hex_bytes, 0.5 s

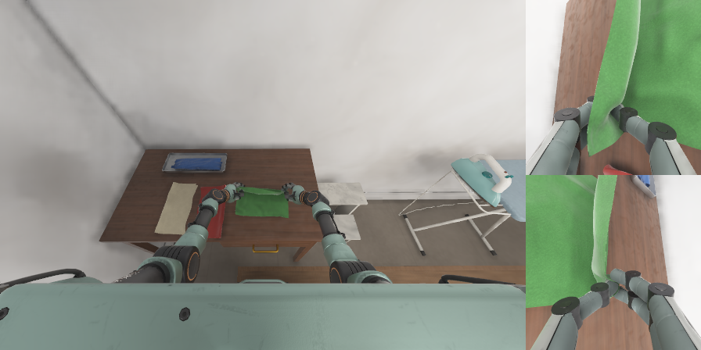R 114 800 459, -45 66 60, 0 -67 74, 0, tips 0 -2 145, 12 5 147, -12 6 146. L -116 822 480, 41 68 61, 0 67 -75, 0, tips 0 4 146, 12 -3 147, -12 -4 147. Base. Head 0 55. Camera 1693, 0 82 57, 100 0 0

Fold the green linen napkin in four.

8136027F1800800800FFF8008008008008008008008008007F893C7DA800800800FFF800800800800800800800800800800800800800800
